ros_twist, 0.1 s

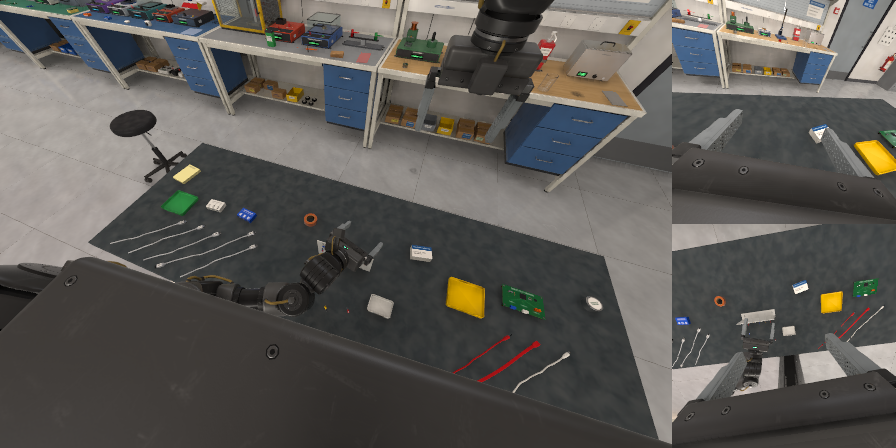R 521 -80 573, 0 0 -100, 0 -100 0, 110. L 484 40 208, 87 -37 -32, -40 -92 -1, 110. Camera 118 20 806, 53 16 -83, 28 -96 0

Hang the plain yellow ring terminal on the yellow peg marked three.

right_twist: {linear: {x: 0.000, y: 0.000, z: 0.000}, angular: {x: 0.00, y: 0.00, z: 0.00}}
right_gripper: {position: 0.110}
left_twist: {linear: {x: -0.118, y: 0.103, z: -0.143}, angular: {x: 0.14, y: 0.52, z: 0.51}}
left_gripper: {position: 0.110}
